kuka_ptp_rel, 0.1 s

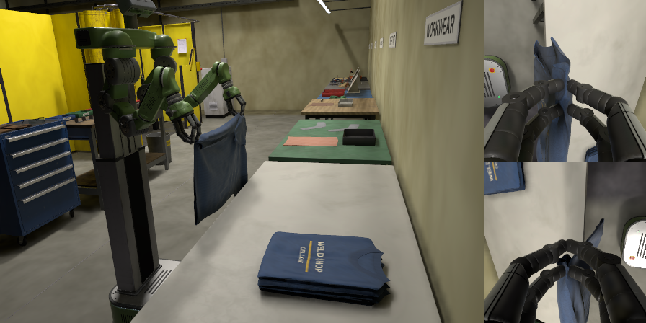R joints 24 -39 83 93 124 155 -83, 426 -309 1150, 38 0 -92, -92 2 -38, 0, tips 18 -3 147, 18 6 148, -18 10 146, -18 -6 147. L joints 21 -39 86 88 127 150 -79, 440 298 1150, 38 0 -93, 93 -2 38, 1, tips 17 8 146, 18 -9 145, -18 -8 147, -18 10 146. Torso joints 828. Base. Camera 993 -1580 1448, -27 92 -28, 96 27 -5

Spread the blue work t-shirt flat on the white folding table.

R: PTP_REL {A1 0.10, A2 -0.32, A3 0.29, A4 0.05, A5 0.01, A6 0.05, A7 -0.11}
L: PTP_REL {A1 0.08, A2 -0.34, A3 0.23, A4 0.13, A5 0.04, A6 0.00, A7 -0.06}
L: GRIP(0.0)
SET_torso({t1 -10.5})
